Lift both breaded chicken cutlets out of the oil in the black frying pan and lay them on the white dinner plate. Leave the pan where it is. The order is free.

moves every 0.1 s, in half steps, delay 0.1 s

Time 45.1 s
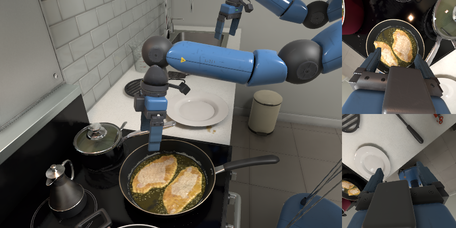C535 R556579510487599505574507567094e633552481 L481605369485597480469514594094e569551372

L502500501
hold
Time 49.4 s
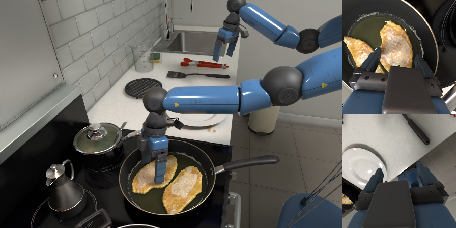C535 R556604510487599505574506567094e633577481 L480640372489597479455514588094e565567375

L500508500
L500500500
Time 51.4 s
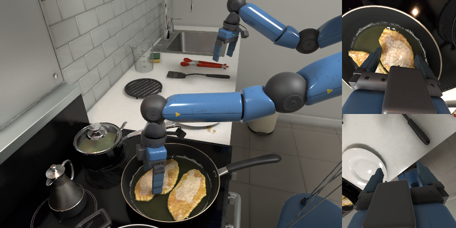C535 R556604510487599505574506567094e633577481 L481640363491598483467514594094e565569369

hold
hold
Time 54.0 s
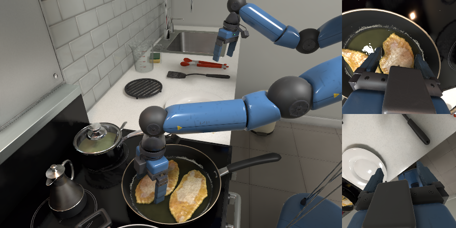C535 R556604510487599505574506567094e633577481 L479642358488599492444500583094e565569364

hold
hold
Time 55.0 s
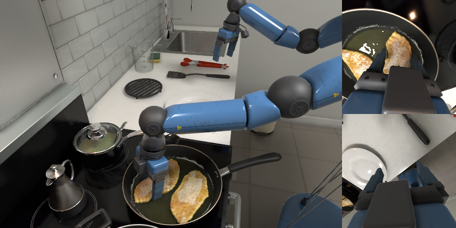C535 R556604510487599505574506567094e633577481 L479642358488599492444500583059e565569364

L500502500500500500490
L500502500500500500490
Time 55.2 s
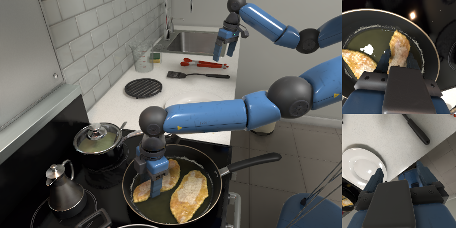C535 R556604510487599505574506567094e633577481 L479642358488599492444500583049e565569363

L500502500500500500490
L500502500500500500490
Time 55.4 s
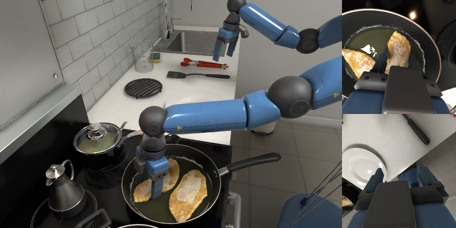C535 R556604510487599505574506567094e633577481 L479642358488599492444500583043e565569363

L500502500500500500490
L500502500500500500491
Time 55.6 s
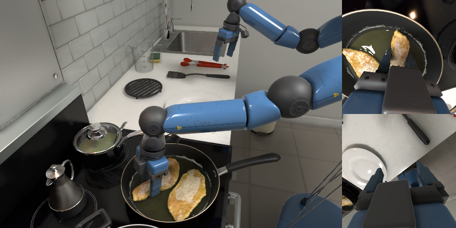C535 R556604510487599505574506567094e633577481 L479642358489599492444500583040e565569363

hold
hold
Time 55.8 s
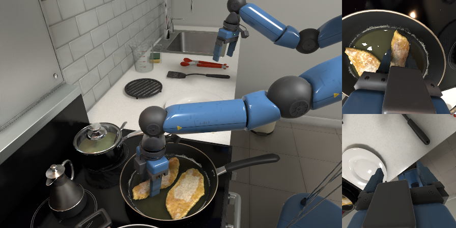C535 R556604510487599505574506567094e633577481 L479642358489599492444500583035e565569363

hold
hold
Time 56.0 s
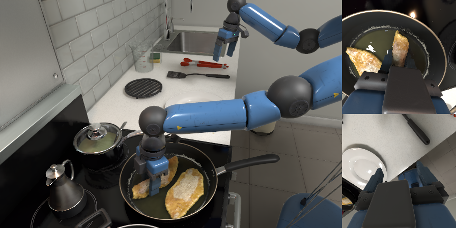C535 R556604510487599505574506567094e633577481 L479642358489599492444500583035e565569363

L500500500500500500488
L503488499
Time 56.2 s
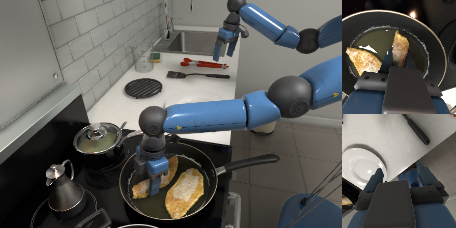C535 R556604510487599505574506567094e633577481 L479642358489599492444500583027e565569364

L503474499
L505464498
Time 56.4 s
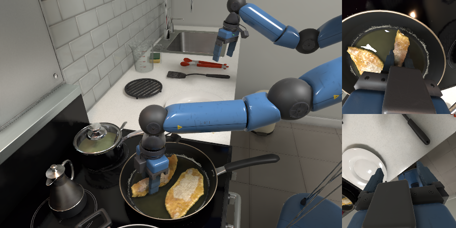C535 R556604510487599505574506567094e633577481 L480638358489599492444500583026e566571364

L507458499501500503495
L512456499
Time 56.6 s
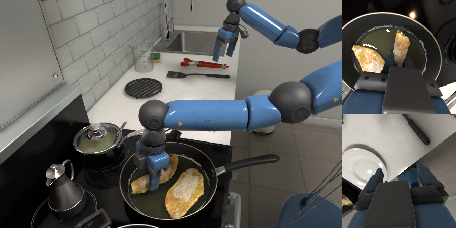C535 R556604510487599505574506567094e633577481 L481634358487599493444499583025e568574363

L513450500500500504500
L513444500499500506500
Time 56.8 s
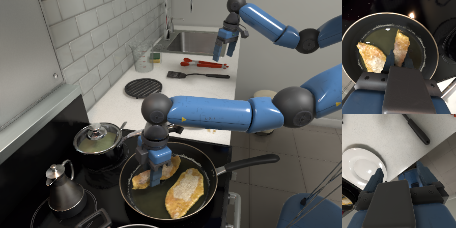C535 R556604510487599505574506567094e633577481 L482630358486599493444498583025e570578363

L516440499499500506500
L518438500500500509500
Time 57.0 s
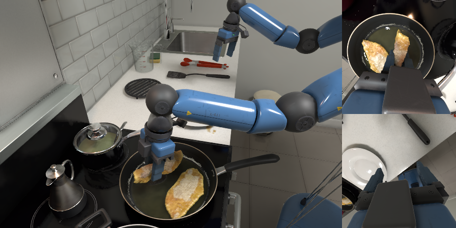C535 R556604510487599505574506567094e633577481 L484621358482598492444496583025e572581363

L519438498500500509500
L519438498500500509500
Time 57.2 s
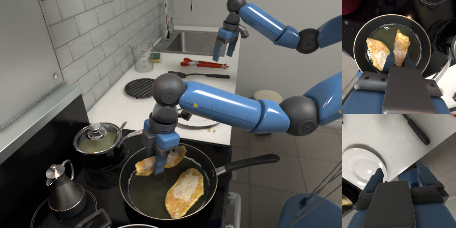C535 R556604510487599505574506567094e633577481 L486614358478597492444494583025e574583363

L518438500500500509500
L516446499498500508500
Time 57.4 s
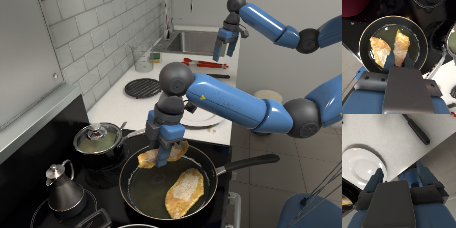C535 R556604510487599505574506567094e633577481 L487609358475597492445492583025e575585363

L513454500499500506500
L511466501500500504500
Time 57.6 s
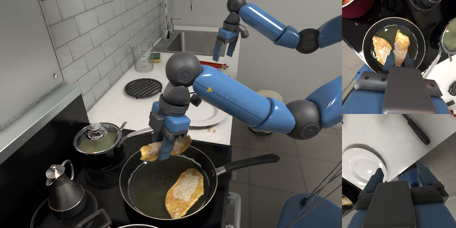C535 R556604510487599505574506567094e633577481 L489604358473596492445491583025e576585363

L506478501501500503500
L503488499
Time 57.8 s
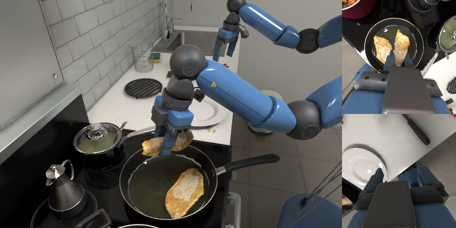C535 R556604510487599505574506567094e633577481 L490601358471596492445491583025e576585363

hold
L500498500
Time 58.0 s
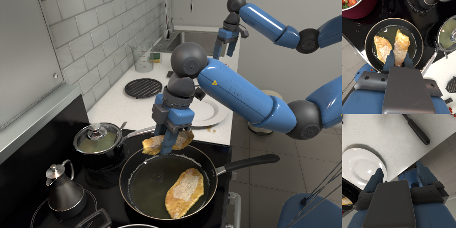C535 R556604510487599505574506567094e633577481 L490601358472596492445491583025e576585363

hold
hold
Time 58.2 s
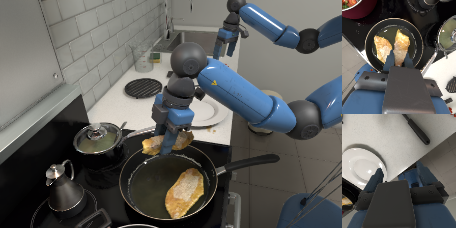C535 R556604510487599505574506567094e633577481 L490601358472596492445491583025e576585363

hold
hold
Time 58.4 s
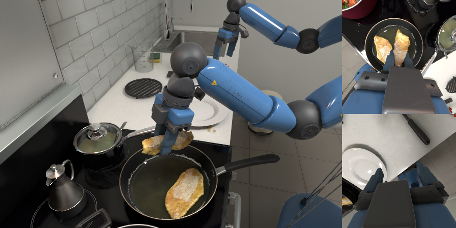C535 R556604510487599505574506567094e633577481 L490601358472596492445491583025e576585363

L512498512501502503500
L522498528499506506500
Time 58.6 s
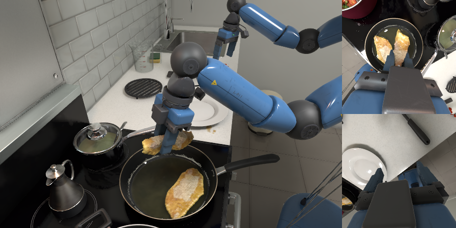C535 R556604510487599505574506567094e633577481 L490601359471595492446490583025e576586364

L533500547498510508500
L545498562499514511500
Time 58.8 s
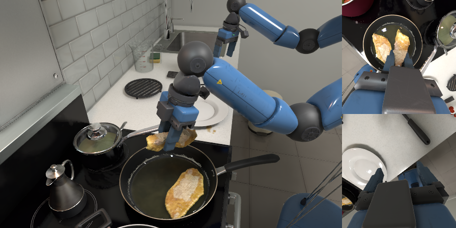C535 R556604510487599505574506567094e633577481 L495601366466594493450488586025e580590366

L555498574500518513500
L558498582500518513500
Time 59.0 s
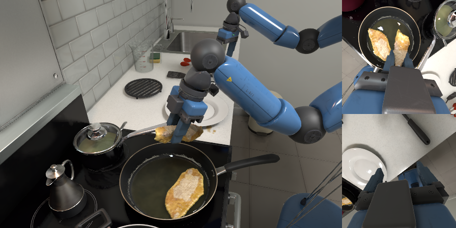C535 R556604510487599505574506567094e633577481 L500601372462592495456486589025e586595369

L561500585500518513500
L558500586500520513500
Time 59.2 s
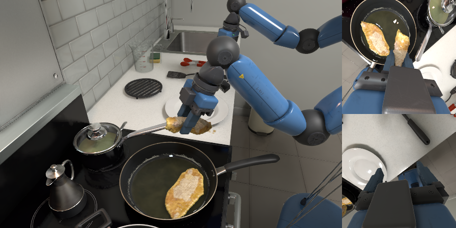C535 R556604510487599505574506567094e633577481 L508601384455589498465484592025e592600373

L553502588499520511500
L548502593498520508500
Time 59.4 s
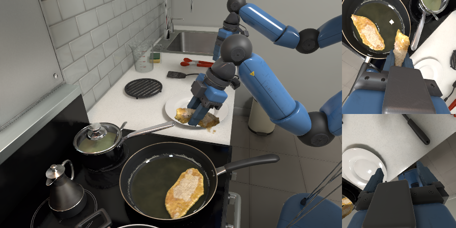C535 R556604510487599505574506567094e633577481 L514602394451587501473483595025e598603376

L538504599498520504500
L528506603497522501500
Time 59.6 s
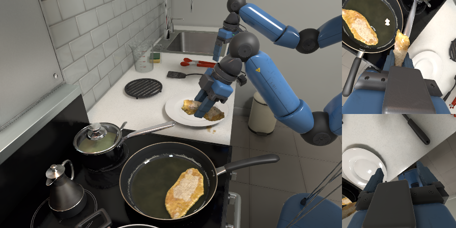C535 R556604510487599505574506567094e633577481 L517602403450587504479484596025e601605380

L514510603495522496500
L507510604493520492500
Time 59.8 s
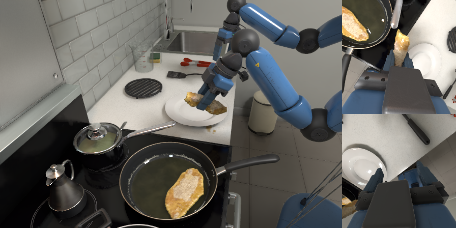C535 R556604510487599505574506567094e633577481 L519603417453588506488487598025e602604385

L503510604494520490500
L501512603494520490500
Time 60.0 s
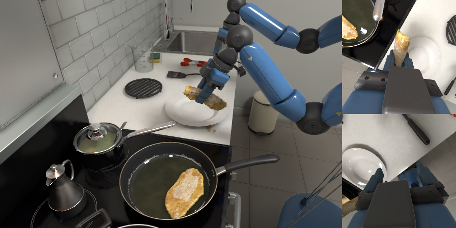C535 R556604510487599505574506567094e633577481 L519605429457590507496490599025e600601391

L501510603494520490500
L503510604494520490500
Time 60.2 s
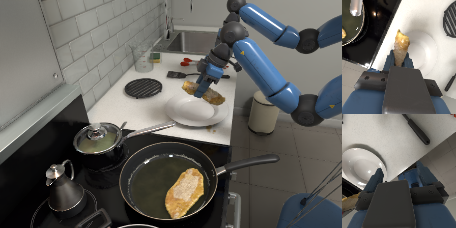C535 R556604510487599505574506567094e633577481 L519606441461592507503493600025e597597396

L503510604494520490500
L501510603492520489500
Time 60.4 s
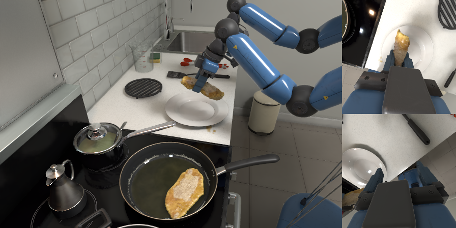C535 R556604510487599505574506567094e633577481 L519607450464593507508495600025e595592403

L499512602494518490500
L499518598494518490500
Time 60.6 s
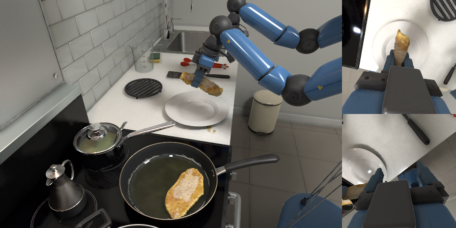C535 R556604510487599505574506567094e633577481 L519610464469595507517499599025e593586409

L498534577495516493500
L493552555498510495500
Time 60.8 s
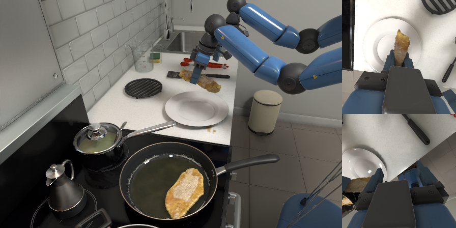C535 R556604510487599505574506567094e633577481 L518615472472596506522501597025e591580415

L490564529501506498500
L489566508
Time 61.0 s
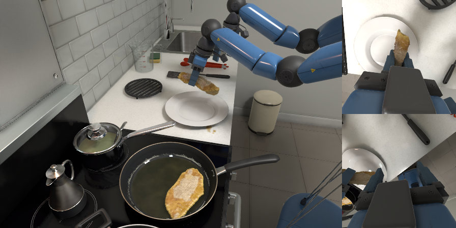C535 R556604510487599505574506567094e633577481 L517622475473596506524500597025e591578416

L490564497
L488558497
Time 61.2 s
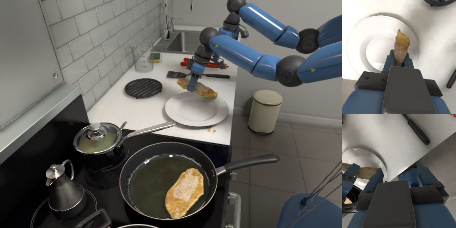C535 R556604510487599505574506567094e633577481 L516627474473596507524500597025e590578416

L488548497500500500500
L489540499
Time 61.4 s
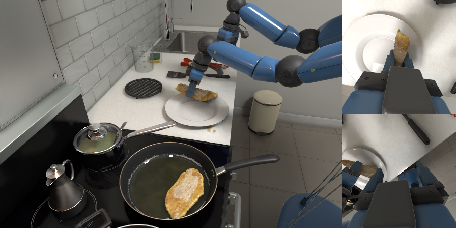C535 R556604510487599505574506567094e633577481 L515633474473596507524500597025e590577416

L489532499
L490526497500500500540
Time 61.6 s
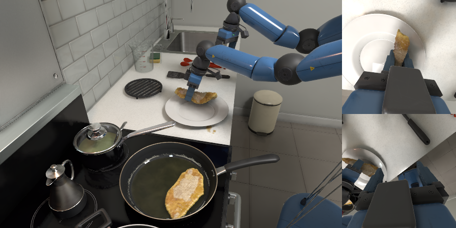C535 R556604510487599505574506567094e633577481 L514637474473596507524500597025e588575416

L495514497500500500540
L500504500500500500540
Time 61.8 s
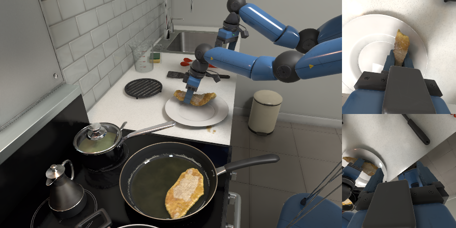C535 R556604510487599505574506567094e633577481 L513639474473596506524500597030e588574417

L502498501500500500540
L502496501500500500531
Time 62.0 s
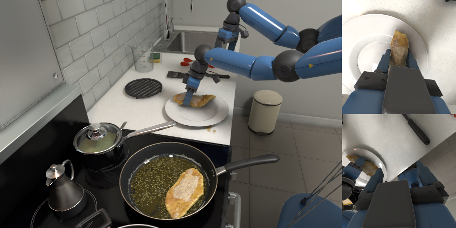C535 R556604510487599505574506567094e633577481 L513639474473596506524500597059e588574417

hold
hold
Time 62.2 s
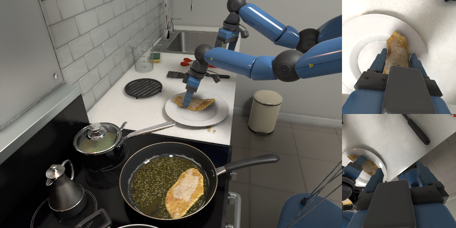C535 R556604510487599505574506567094e633577481 L513639474473596507524500597076e588574417

L501500498
hold
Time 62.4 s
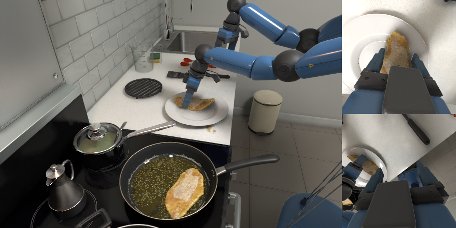C535 R556604510487599505574506567094e633577481 L513639474473596507524500597076e588574417

hold
hold
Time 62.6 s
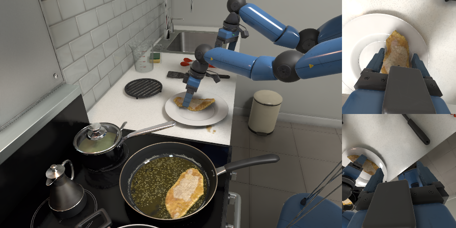C535 R556604510487599505574506567094e633577481 L513639474473596507524500597076e588574417

L500486500500500500518
L501472498500498500500
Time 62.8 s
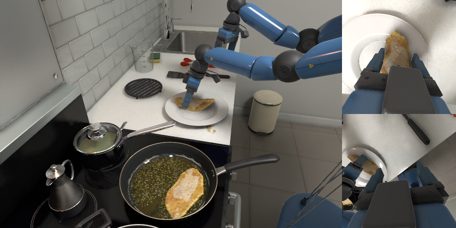C535 R556604510487599505574506567094e633577481 L513637474473596507524500597076e588574416

L501458489502494501500
L505448476503488499500
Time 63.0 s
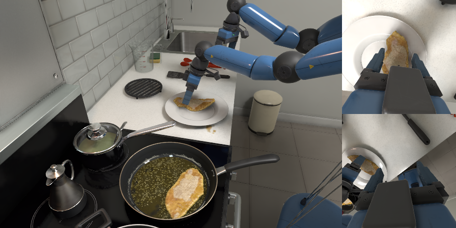C535 R556604510487599505574506567094e633577481 L513634473473596506522500597076e588576415

L509438455504478495500
L512438435506472496500
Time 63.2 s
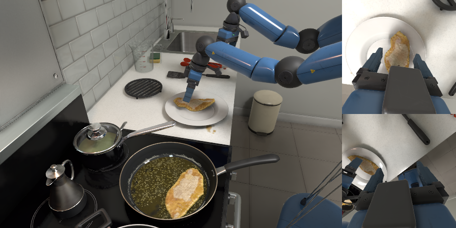C535 R556604510487599505574506567094e633577481 L514625467474596506512497599094e589580413

L514452418509470500500
L516470408511472501500
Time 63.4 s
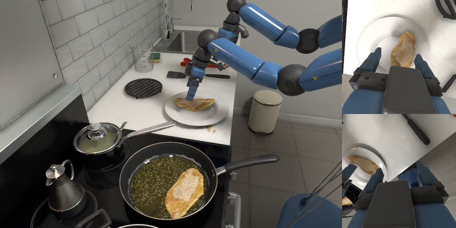C535 R556604510487599505574506567094e633577481 L516620457473596507501493600094e591586407

L517482401510476503500
L518490400509476504500
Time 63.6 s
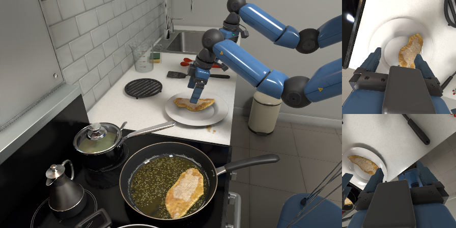C535 R556604510487599505574506567094e633577481 L518618446471595508492489599094e594593401

L517494401509476504500
L517494401509478504500
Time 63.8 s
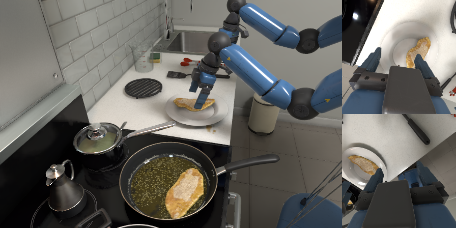C535 R556604510487599505574506567094e633577481 L519618438469595509485486598094e598598394

L516492399511478505500
L515492401511476505500
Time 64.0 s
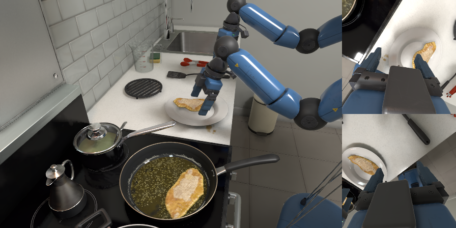C535 R556604510487599505574506567094e633577481 L521617427466593510478481596094e602603388

L515494401509476504500
L514494400509478504500
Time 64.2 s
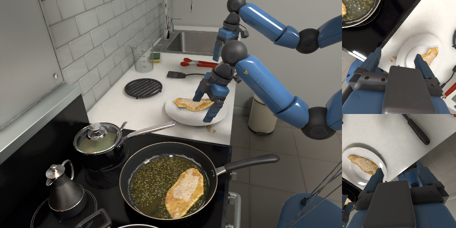C535 R556604510487599505574506567094e633577481 L524616413463592511467476591094e605606382

L506496401508478502500
L496498400507476499500
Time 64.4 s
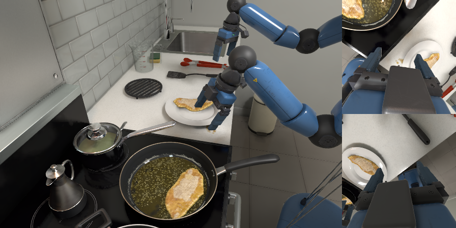C535 R556604510487599505574506567094e633577481 L524616404461592511462473588094e608609377

L481502402507474495500
L470504403506474492500
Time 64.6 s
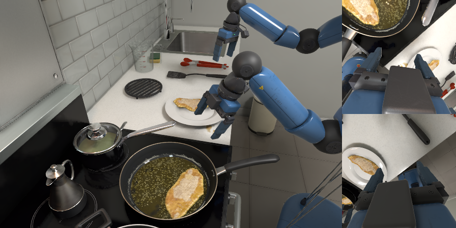C535 R556604510487599505574507567094e633577481 L521616390462592510450471582094e607609373

L461506407504476491500
L458508408503476490500
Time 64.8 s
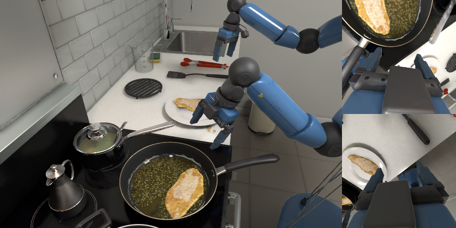C535 R556604510487599505574506567094e633577481 L517617380465593508442472576094e604608369

L458506408503476488500
L457508410505476489500
